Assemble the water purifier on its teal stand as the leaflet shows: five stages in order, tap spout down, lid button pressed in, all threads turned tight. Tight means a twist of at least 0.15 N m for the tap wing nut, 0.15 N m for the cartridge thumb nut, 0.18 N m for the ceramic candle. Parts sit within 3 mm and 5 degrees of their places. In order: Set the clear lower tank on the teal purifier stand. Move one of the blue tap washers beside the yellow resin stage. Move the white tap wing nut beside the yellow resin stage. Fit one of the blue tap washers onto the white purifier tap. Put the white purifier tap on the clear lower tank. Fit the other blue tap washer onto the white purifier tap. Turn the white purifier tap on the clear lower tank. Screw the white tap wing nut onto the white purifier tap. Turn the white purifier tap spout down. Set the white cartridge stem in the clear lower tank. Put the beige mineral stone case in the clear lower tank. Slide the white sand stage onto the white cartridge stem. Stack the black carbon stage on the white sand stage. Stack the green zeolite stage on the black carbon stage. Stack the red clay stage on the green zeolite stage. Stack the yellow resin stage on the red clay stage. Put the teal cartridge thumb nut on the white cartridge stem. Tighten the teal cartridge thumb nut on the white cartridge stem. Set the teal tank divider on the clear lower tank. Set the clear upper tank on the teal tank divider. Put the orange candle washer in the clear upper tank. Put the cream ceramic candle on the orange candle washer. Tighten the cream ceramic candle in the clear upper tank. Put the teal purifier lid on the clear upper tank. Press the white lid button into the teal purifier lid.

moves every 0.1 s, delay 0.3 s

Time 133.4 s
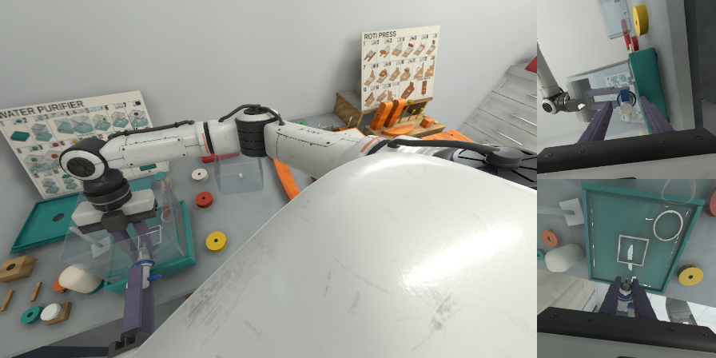C549 R421620293502596471593509536025e492554330 L424617284462501593488599495063e465603149 E451549

L501500500503500494500
L500500500505500487500
L500500500508500478500
L500500500511500470500
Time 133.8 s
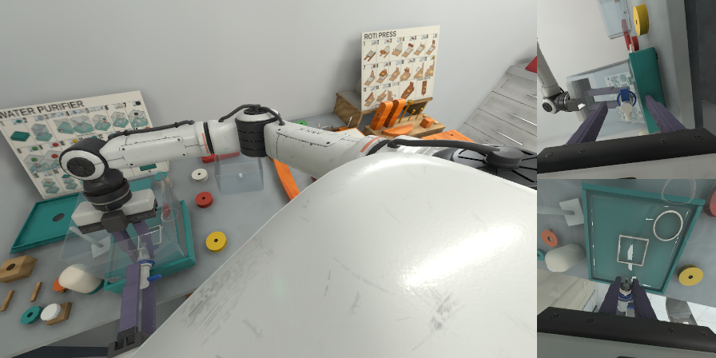C549 R421620293502596471593509536025e492554330 L424617284463500593489599495086e464603148 E451549

L500501500515500462500
L500501500517500455500
L500501500518500452500
L501500500519500452500
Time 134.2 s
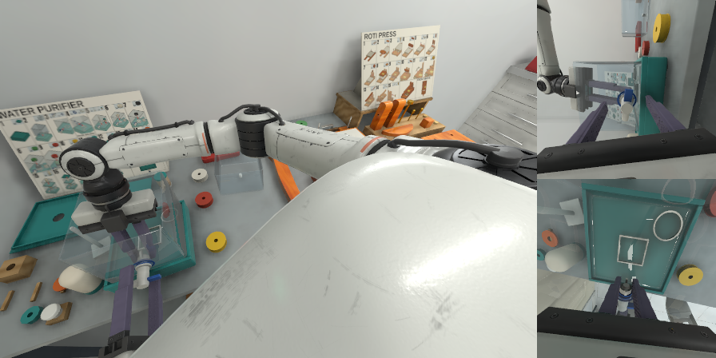C549 R421620293502596471593509536025e492554330 L424617284463501593514599505086e461603148 E451549

L501500500519500451500
L500500501519500451500
L500500501519500451500
L500500500519500451500
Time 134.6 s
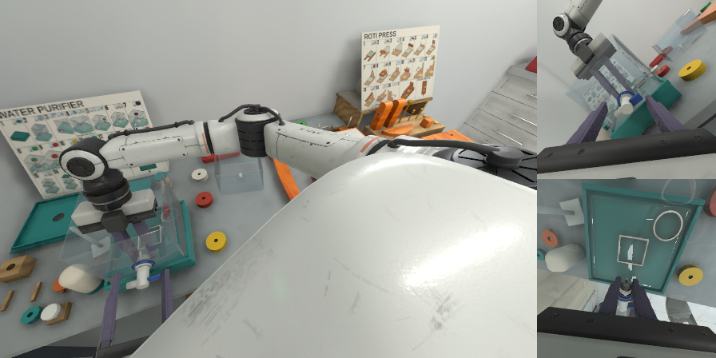C549 R421620293502596471593509536025e492554330 L424617284463501593572564527086e452602147 E451549

L501500500519500451500
L501500500519500451500
L500500500519500451500
L500499500518500453487
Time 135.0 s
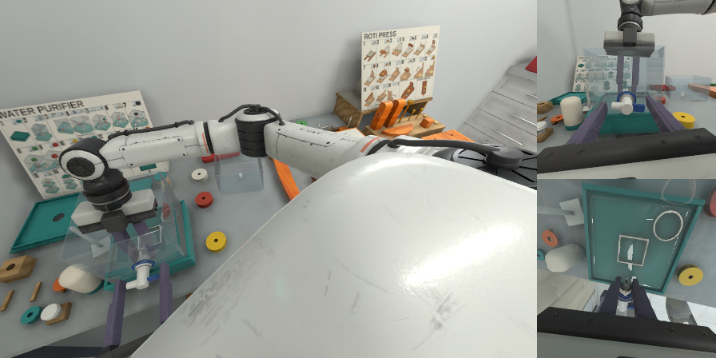C549 R421620293502596471593509536025e492554330 L424617284464501593591479535086e446601147 E451549

L500499500516500459500
L500499500514500466470
L500500500510500475500
L500500500506500483460
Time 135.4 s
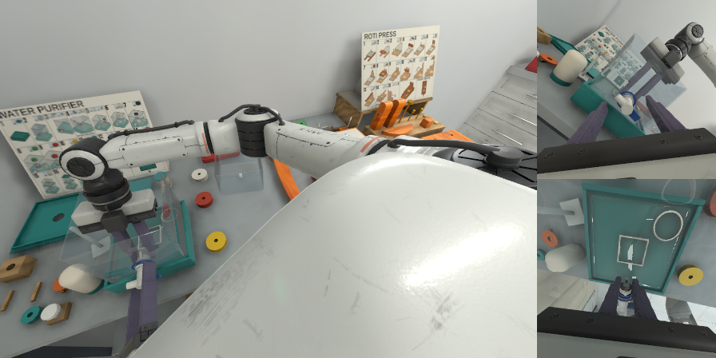C549 R421620293502596471593509536025e492554330 L424617284465500594551416519086e442600148 E451549

L500500500503500491460
L500500500501500498465
hold
hold
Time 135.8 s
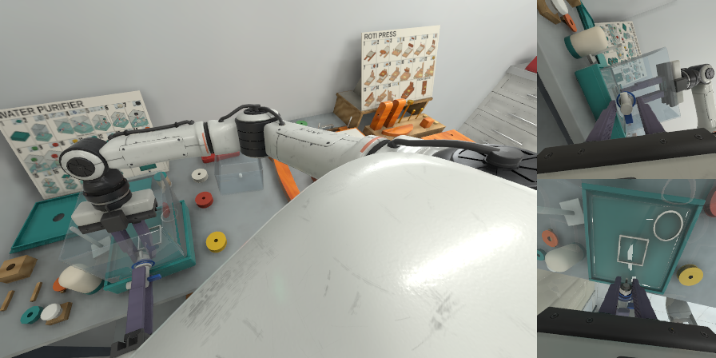C549 R421620293502596471593509536025e492554330 L424617284464499593514401504035e440600148 E451549

L500500500498500506500
L500500500495500513500
L500500500491500522500
L500500500488500530500
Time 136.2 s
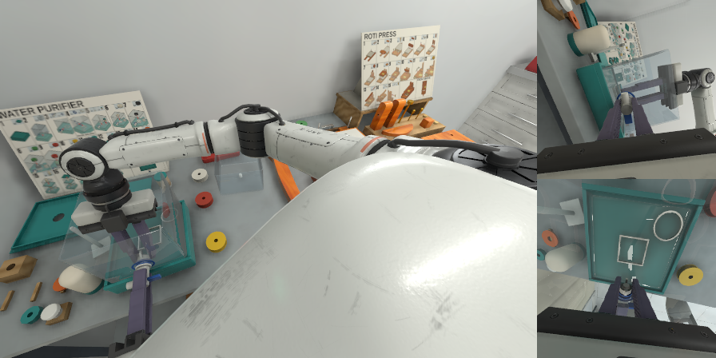C549 R421620293502596471593509536025e492554330 L424617284464499593512401503023e440600148 E451549

L500500500485500538500
L500501500483500545500
L500501500482500548500
L500501500481500549500
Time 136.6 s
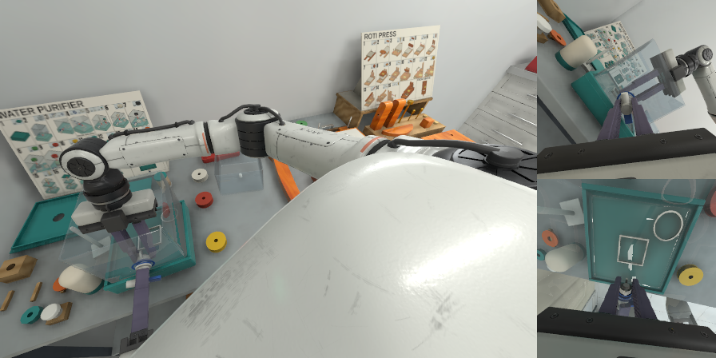C549 R421620293502596471593509536025e492554330 L424617284465500594542410515023e441600148 E451549

R500499499 L500500499481500549500
L499501499481500549500
L499501500481500549500
L499501500481499549500
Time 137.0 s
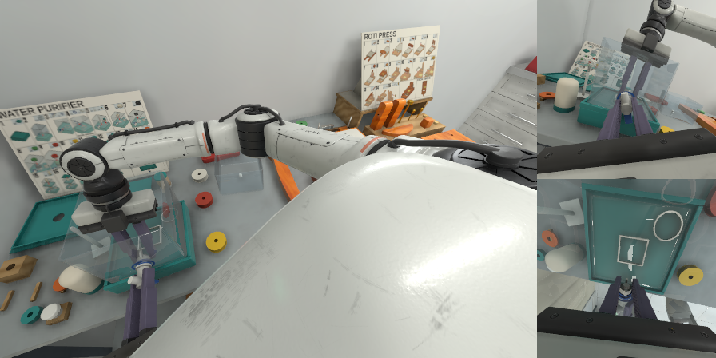C549 R421620293502596471593509536025e492554330 L424617284465500594588465533023e445601147 E451549

L499500500481499549500
L499500500480499549500
L499500499481499549500
R501500500 L499500499482499547500
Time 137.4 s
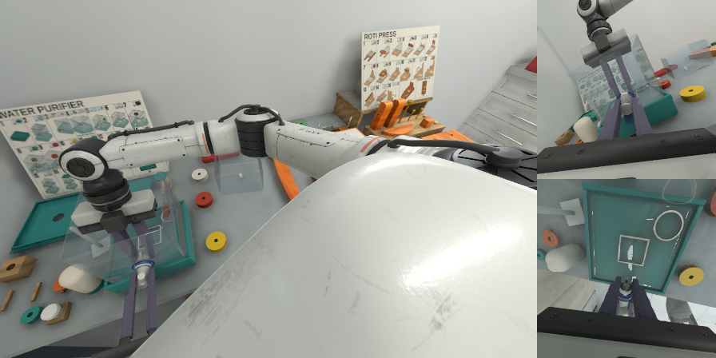C549 R420620293502596471593509536025e492554330 L424617284465500594588534533023e450601147 E451549

L498500500484499542500
L498500500486499535500
L499500500490499525500
L499500499494499517500
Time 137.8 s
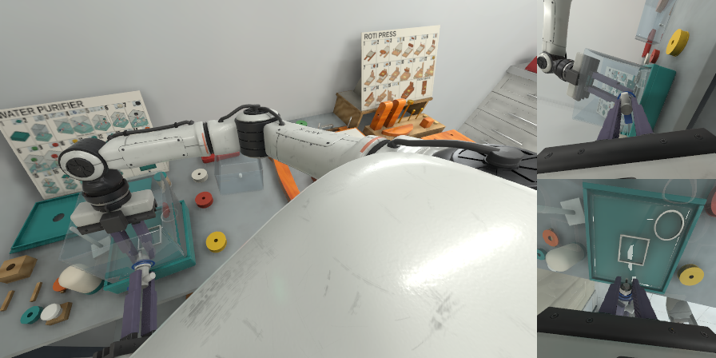C549 R420620293502596471593509536025e492554330 L424617284464501593539591515023e457602147 E451549

L499500499497499508500
hold
L499500500500499500500
hold
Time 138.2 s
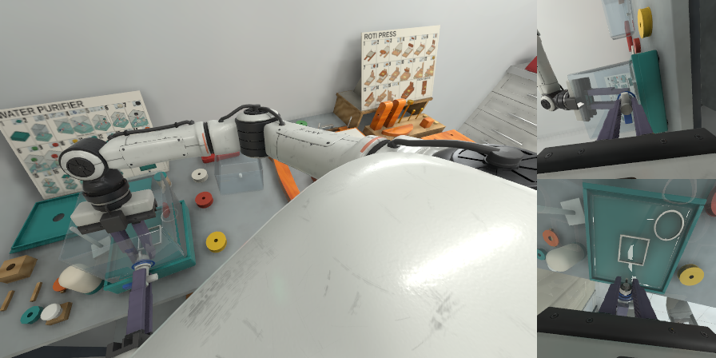C549 R420620293502596471593509536025e492554330 L424617284464500593491599496023e461603148 E451549

L498500500500499500540
L499500500500499500540
L499500499500499499540
L499500499500499499540
L500500500501499499540
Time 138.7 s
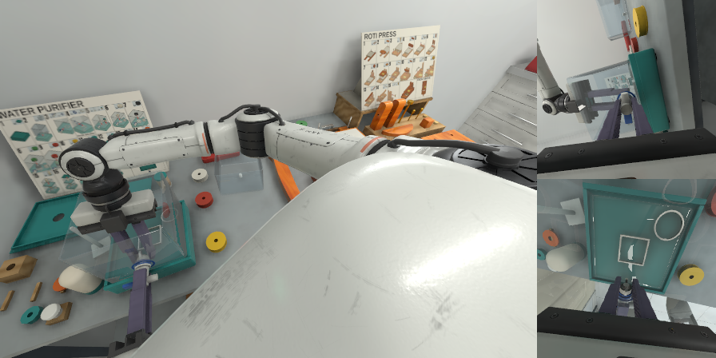C549 R420620293502596471593509536025e492554330 L424617284464501593488599495023e462603148 E451549

L500500501501499500536
L500500500500500500500
hold
L500500500500500499500
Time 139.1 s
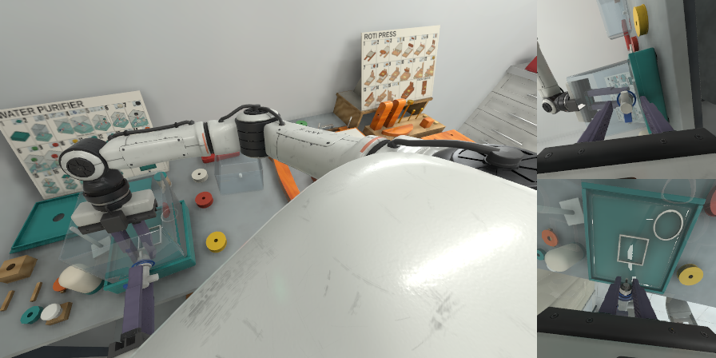C549 R421620293502596471593509536025e492554330 L424617284463500593489599495064e462603148 E451549

L500500500502500494500
L500500500505500487500
L500500500508500478500e495500499
L500500500511500470500
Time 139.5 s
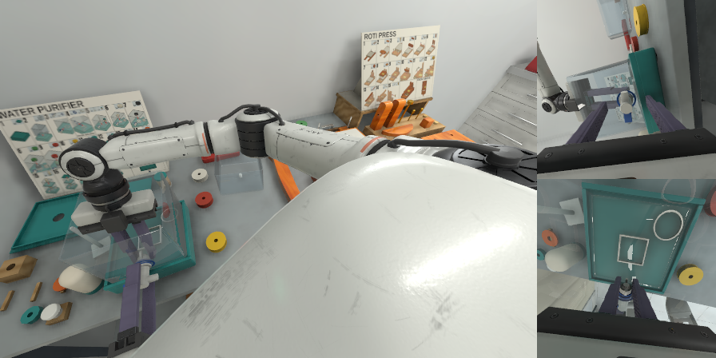C549 R421620293502596471593509536025e492554330 L424617284463501593490599495086e463603148 E451549

L500500500515500462500
L500500500518500456500
L500501500518500452500
L500501501518500451500
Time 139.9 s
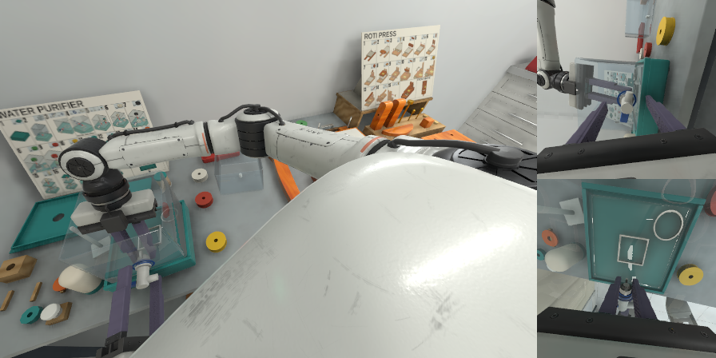C549 R421620293502596471593509536025e492554330 L424617283463501593528596510086e460603148 E451549

L501500501519500451500
L501500500519500451500
L500500500519500451500
L500500500519500452500
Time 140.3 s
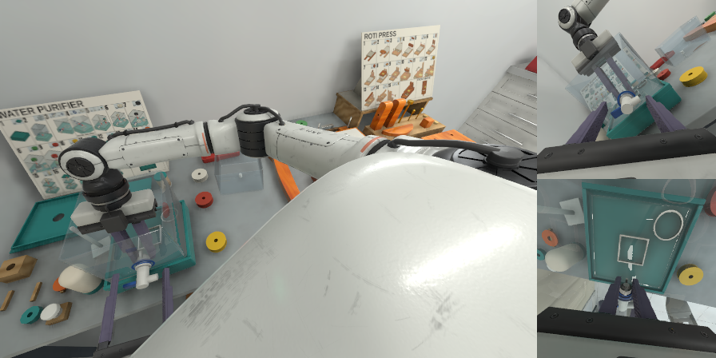C549 R421620293502596471593509536025e492554330 L424617284464501593582548531086e451602147 E451549

L501500500519500451500
L501500500519500451500
L500499500518500452500
L500500500518500453486
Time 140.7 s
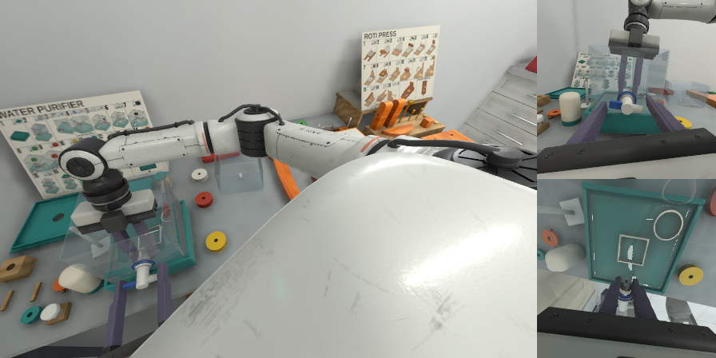C549 R421620293502596471593509536025e492554330 L424617284465500594589470534086e445601147 E451549

L500499500516500458500
L500499500513500466470
L500499500510500475500
L500500500506500483460
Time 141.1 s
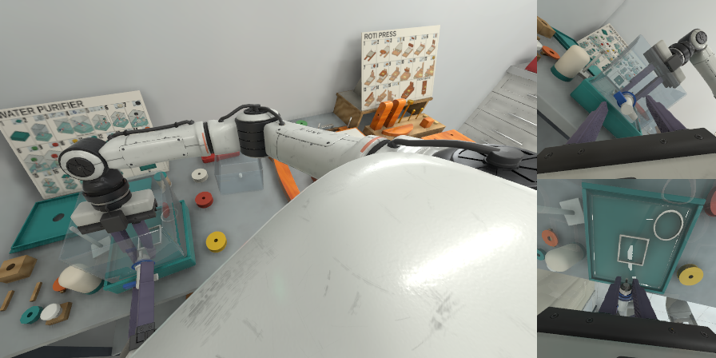C549 R421620293502596471593509536025e492554330 L424617284465499594545412516086e441600148 E451549

L500500500503500492460
L500500500501500498464
hold
L500500500500500501500
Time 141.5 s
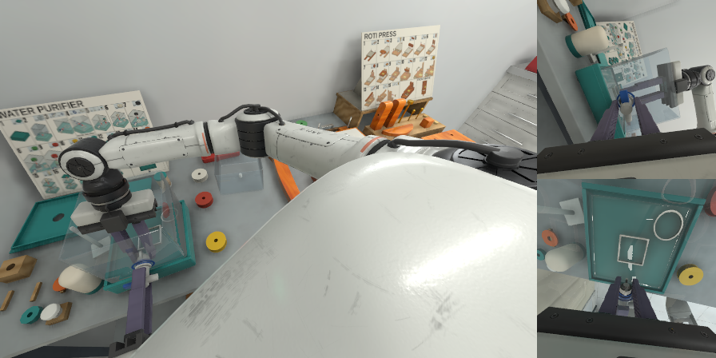C549 R421620293502596471593509536025e492554330 L424617284465499594513401504026e440599148 E451549

L501500500498500506500
L501500500495500512500
L500500500492500521500
L500500500489500530500
L500501500485500539500
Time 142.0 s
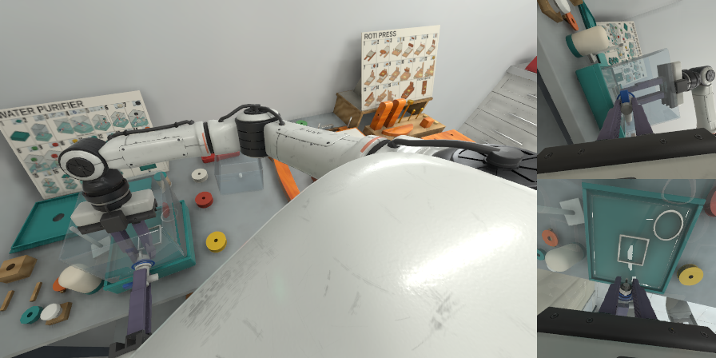C549 R421620293502596471593509536025e492554330 L424617284465499593516401505023e440600148 E451549

L500501500483500545500
L500501500482500548500
R500499499 L500501500481500549500
L500500500481500549500
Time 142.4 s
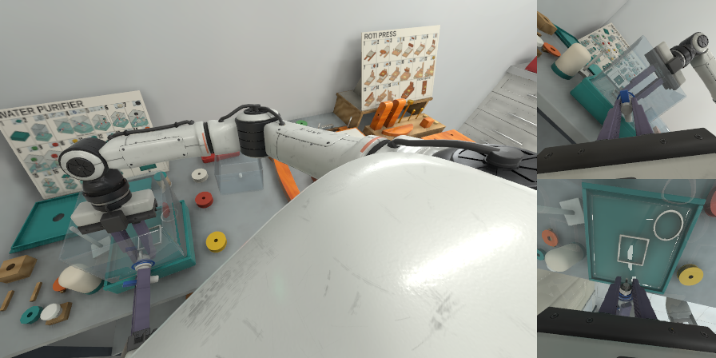C549 R421620293502596471593509536025e492554330 L424617284465499594549415518023e442600148 E451549

L499500500481500549500
L499501500481500549500
L499501500481499549500
L499501500481499549500
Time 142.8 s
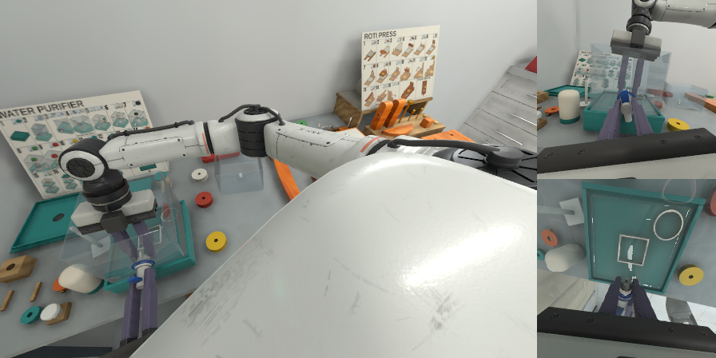C549 R421620293502596471593509536025e492554330 L424617284465500594591476534023e446601147 E451549

L499500500480499549500
L498500500481499549500
R501500500 L498500500482499547500
L498500500484499542500
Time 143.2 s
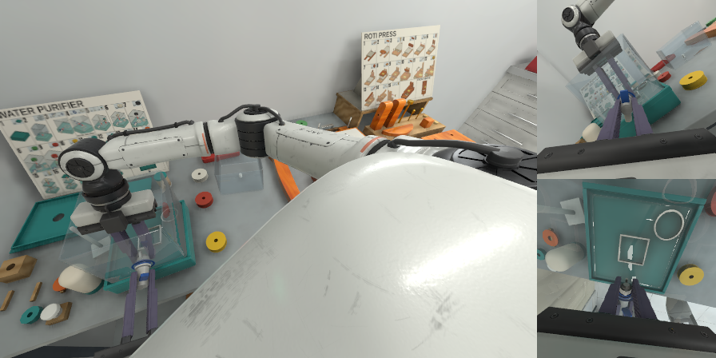C549 R420620293502596471593509536025e492554330 L424617284464500593580552530023e451602147 E451549

L499500500486499535500
R501500500500500499500 L499500500490499525500
L499500500494499516500
R501500500 L498500500497499508500
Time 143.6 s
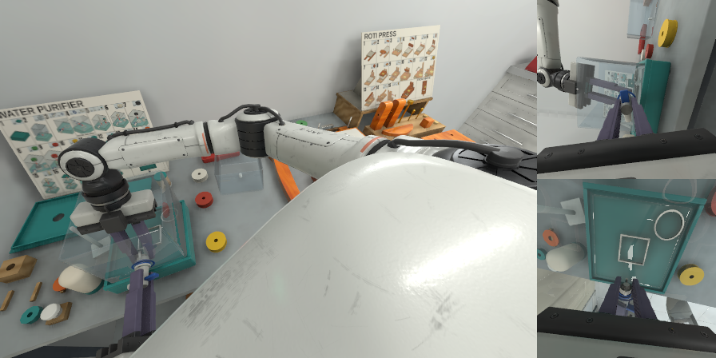C549 R420620293502596471593509536025e492554330 L424617284464500593516599506023e459603147 E451549

L499500500499499503500
hold
hold
L498500500500499499540
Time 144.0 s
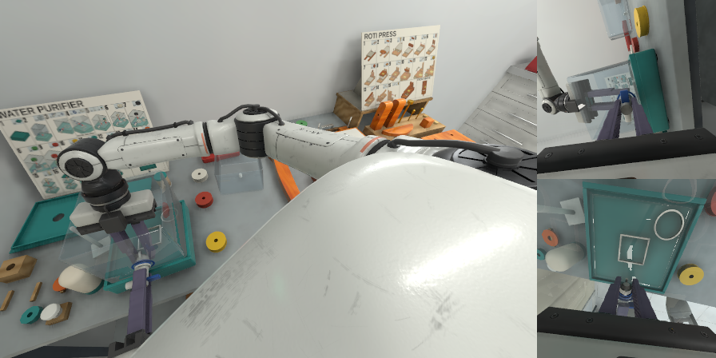C549 R420620293502596471593509536025e492554330 L424617284463500593489599495023e462603148 E451549

L498500500500499499540
L498500500500499500540
L500500500500500500540
L501500500500500499532
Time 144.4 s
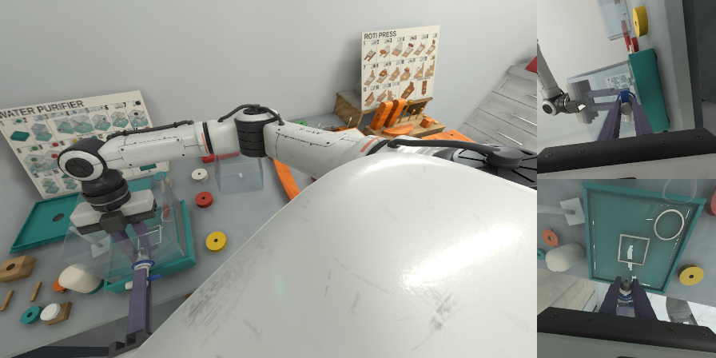C549 R420620293502596471593509536025e492554330 L424617284463500593488599495023e462603148 E451549

hold
hold
hold
hold
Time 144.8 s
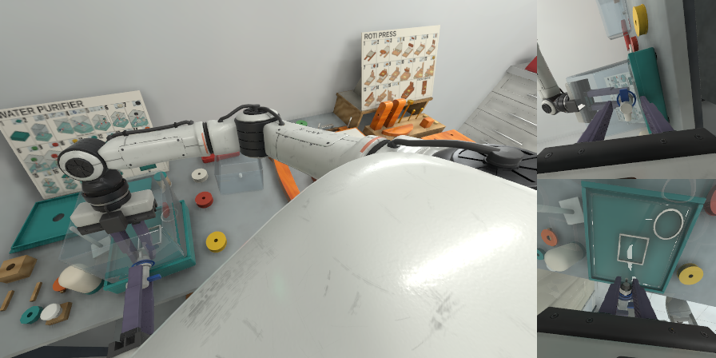C549 R421620293503596471593508536025e492554330 L424617284463501593489599495066e463603148 E451549

hold
L500500500501500497500
L500500500504500492500
L500500500507500483500
L500500500510500474500
L500499500513500466500
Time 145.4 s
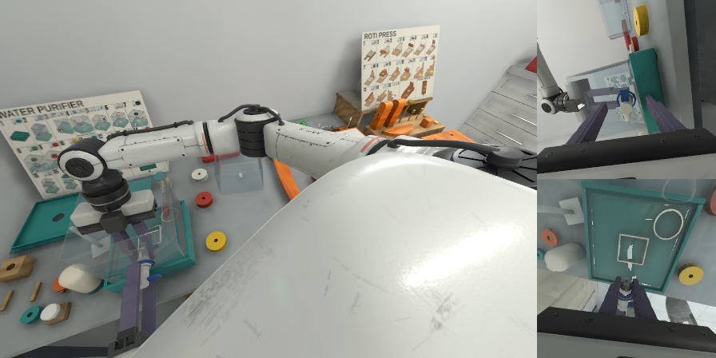C549 R421620293502596471593508536025e492554330 L424617284463501593489599495086e463603148 E451549

L500500500516500458500
L500501500518500453500
L500501500518500452500
L501501500519500451500
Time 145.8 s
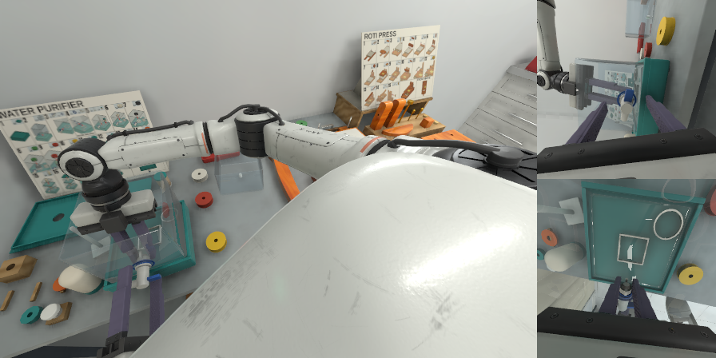C549 R421620293502596471593508536025e492554330 L424617284463501593520598507086e458603147 E451549

L501500500519500451500
L500500500519500451500
L500499501519500451500
L501500501519500451500
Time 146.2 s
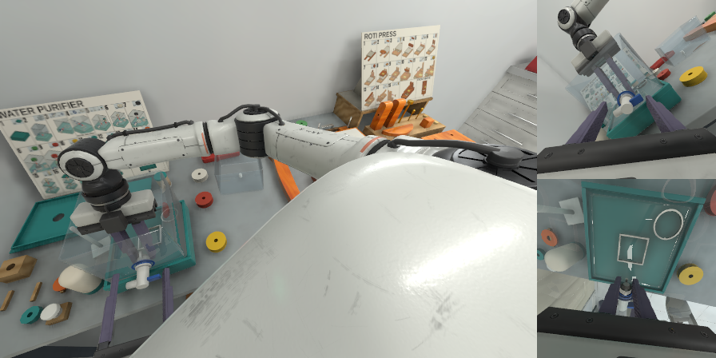C549 R421620293502596471593508536025e492554330 L424617284464501593582547532086e450601147 E451549

L501500500519500451500
L500500500519500451500
L500500500519500452500
L500499500517500455487
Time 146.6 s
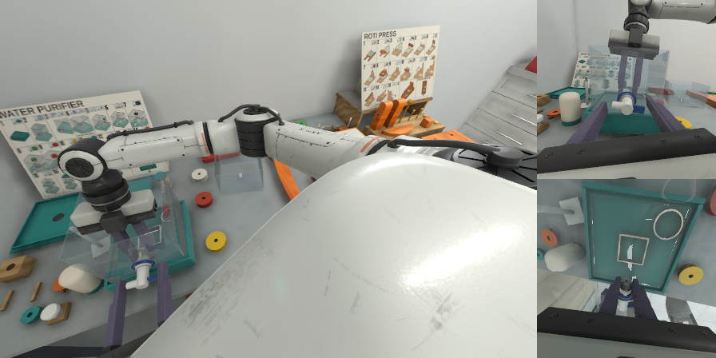C549 R421620293502596471593508536025e492554330 L424617284464500593589470534086e445601147 E451549

L500499500515500461500
L500500500511500470470
L500500500508500480500
L500499500505500488460
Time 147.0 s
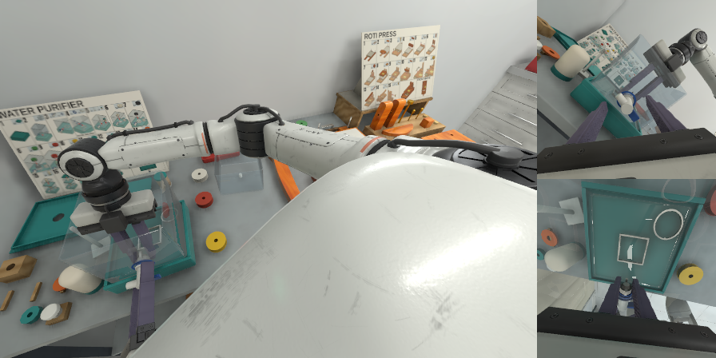C549 R421620293502596471593508536025e492554330 L424617284465499594545412516086e441600148 E451549

L500500500502500495460
L500500500500500499465
hold
L500500500499500503500
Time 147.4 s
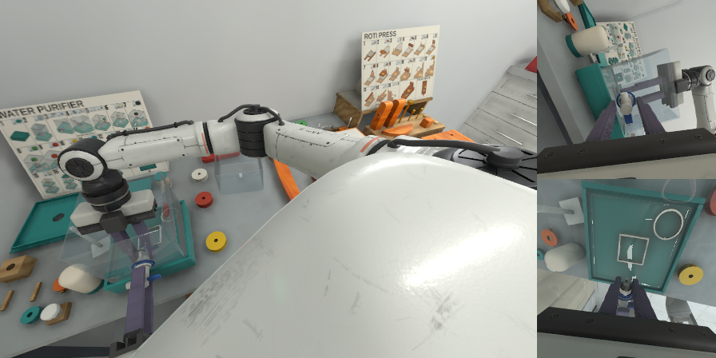C549 R421620293502596471593508536025e492554330 L424617284464499593514401504046e440600148 E451549

L500500500497500509500
L500500500493500517500
L500500500490500526500
L500500500487500535500
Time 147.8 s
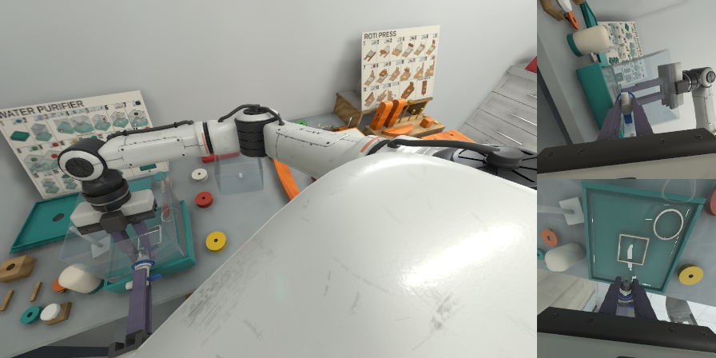C549 R421620293502596471593508536025e492554330 L424617284464499593513401504023e440600148 E451549

L500501500484500542500
L500501500482500547500
L500501500481500549500
L500501499481500549500
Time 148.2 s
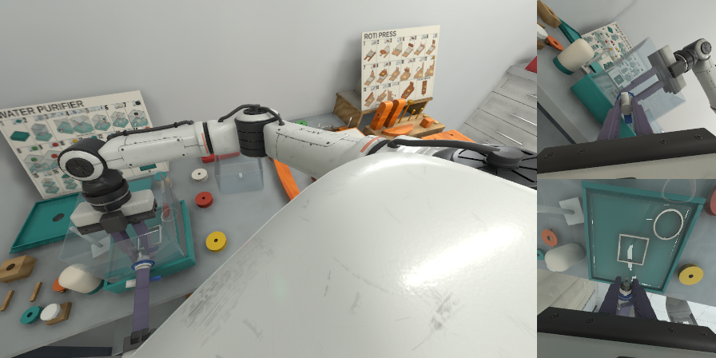C549 R421620293502596471593508536025e492554330 L424617284465499594549414518023e441600148 E451549

R500499499 L500501499481500549500
L499501500481500549500
L499500500481500549500
L499500500480499549500
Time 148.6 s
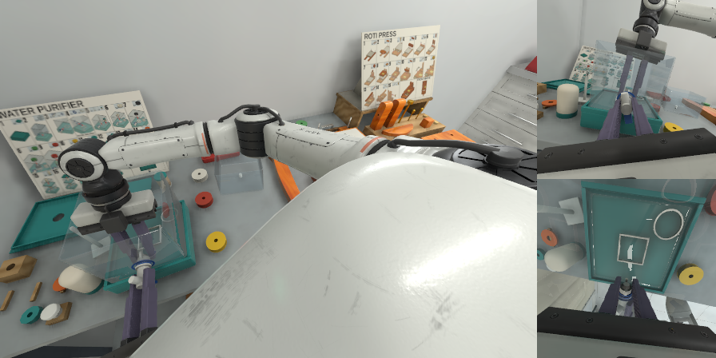C549 R421620293502596471593508536025e492554330 L424617284465500594591475534023e445601147 E451549

L499500499480499549500
R501500500 L499501499481499549500
L499501500482499549500
L498500500483499545500
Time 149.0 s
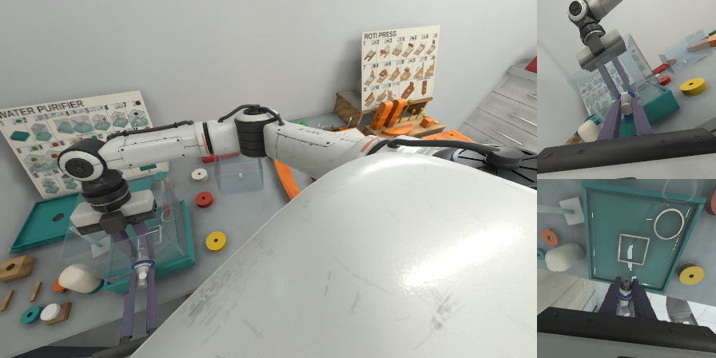C549 R421620293502596471593508535025e492554330 L424617284465500593584544532023e450602147 E451549

L499500500485499538500
L499500499488499530500
R501500500 L499500499492499521500
L498500500495499512500e514501503
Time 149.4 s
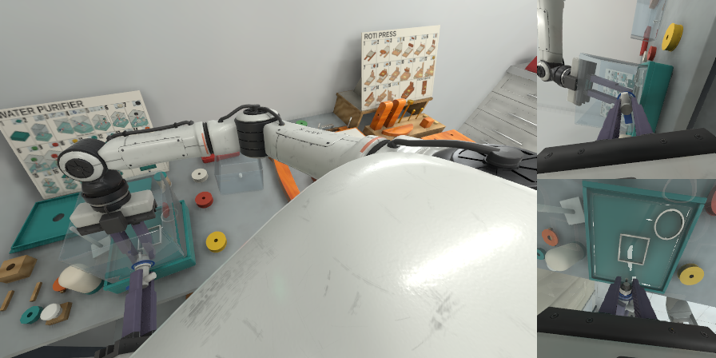C549 R421620292502596471593509536025e492554330 L424617284464500593523597509023e457602147 E451549

L499499500498499505500
hold
L499500500
hold
